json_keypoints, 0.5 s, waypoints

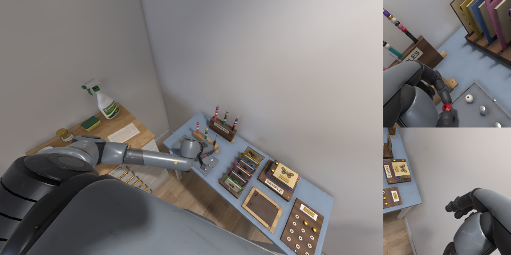R 253 -681 1362, -26 -12 -96, 93 24 -28, 96, tips 17 -13 122, 29 106 123, 6 107 125, -18 107 121. L 451 75 870, 1 1 -100, -88 47 0, 2, tips 17 -32 107, 25 -57 109, 6 -44 67, -13 -40 59. Base. Head 22 53. Camera 119 28 1559, 56 22 -80, 37 -93 0
{"right": {"points": [284.0, -667.0, 1476.7, 199.4, -694.8, 1377.6, 307.4, -667.4, 1345.5], "thumb": [16.8, -12.7, 121.9], "index": [29.1, 106.0, 123.5], "middle": [5.6, 107.0, 124.6], "ring": [-18.0, 106.8, 121.1]}, "left": {"points": [449.4, 74.0, 990.1, 440.8, 80.5, 870.1, 460.4, 70.0, 870.2], "thumb": [17.0, -31.7, 107.0], "index": [24.9, -57.1, 108.8], "middle": [5.6, -44.0, 67.4], "ring": [-13.3, -40.4, 59.3]}, "base": [0.0, 0.0, 0.000], "head": [0.381, 0.923]}

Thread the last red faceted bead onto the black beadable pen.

{"right": {"points": [284.0, -667.2, 1476.7, 199.3, -695.0, 1377.6, 307.4, -667.6, 1345.5], "index": [29.1, 105.9, 123.5]}, "left": {"points": [501.6, 64.3, 1074.3, 496.2, 72.5, 954.3, 509.8, 57.4, 954.4], "thumb": [17.9, -35.7, 106.1], "index": [24.9, -53.5, 107.4], "middle": [5.6, -45.0, 65.2], "ring": [-13.3, -42.1, 57.8]}, "head": [0.380, 0.922]}
